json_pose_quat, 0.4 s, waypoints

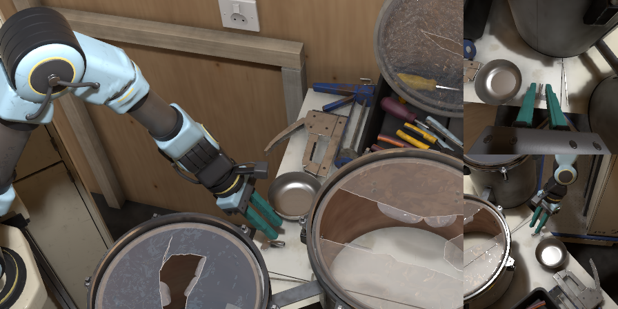R 664 -218 63, 36 -35 -87, -70 -72 0, 19. Camera 403 -951 1294, 17 59 -79, 89 -43 -13
{"arm": {"position": [0.664, -0.218, 0.063], "rotation": [0.097, 0.895, -0.363, 0.240], "gripper": 0.019}}

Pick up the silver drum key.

{"arm": {"position": [0.666, -0.221, 0.014], "rotation": [0.105, 0.879, -0.400, 0.238]}}
